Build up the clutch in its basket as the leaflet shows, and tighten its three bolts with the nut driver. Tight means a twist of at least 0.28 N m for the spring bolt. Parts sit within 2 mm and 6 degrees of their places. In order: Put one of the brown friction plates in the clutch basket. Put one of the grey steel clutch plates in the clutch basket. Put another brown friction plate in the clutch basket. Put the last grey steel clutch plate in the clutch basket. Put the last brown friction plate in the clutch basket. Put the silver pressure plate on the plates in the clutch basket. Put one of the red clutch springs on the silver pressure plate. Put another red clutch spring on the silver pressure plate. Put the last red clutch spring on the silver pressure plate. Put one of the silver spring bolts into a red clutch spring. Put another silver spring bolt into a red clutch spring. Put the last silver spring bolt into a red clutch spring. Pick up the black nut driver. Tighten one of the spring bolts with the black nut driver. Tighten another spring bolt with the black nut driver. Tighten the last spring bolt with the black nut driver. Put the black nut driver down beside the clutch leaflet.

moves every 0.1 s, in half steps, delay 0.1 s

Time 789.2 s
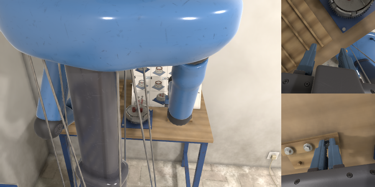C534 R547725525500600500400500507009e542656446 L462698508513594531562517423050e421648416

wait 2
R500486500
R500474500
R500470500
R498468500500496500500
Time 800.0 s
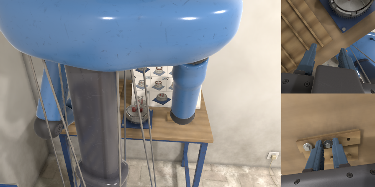C534 R559725525500600500400500506022e545656447 L462698508514594531562517423050e421648416

hold
hold
hold
hold
hold
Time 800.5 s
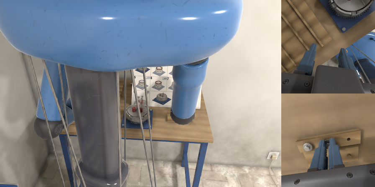C534 R559725525500600500400500506009e545656447 L462698508514594531562517423050e421648416

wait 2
R500486500
R500472500
R498468500
R496468500502494500500
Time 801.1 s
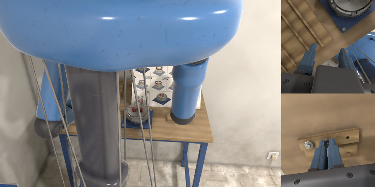C534 R559722525500600500400500506009e545656446 L462698508513594531562517423050e421648416

R482454501508472500500
R464442503516448498500
R448448504520426495500
R438460506522410491500
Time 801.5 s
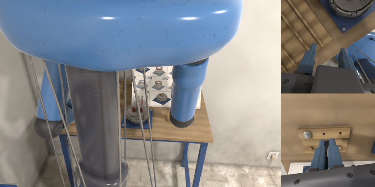C534 R554712525500600507401501485009e543657442 L462698508513594531562517423050e421648416

R436470506522406489500
R436476506520406485500
R434480504519404481500
R434482504515404478500
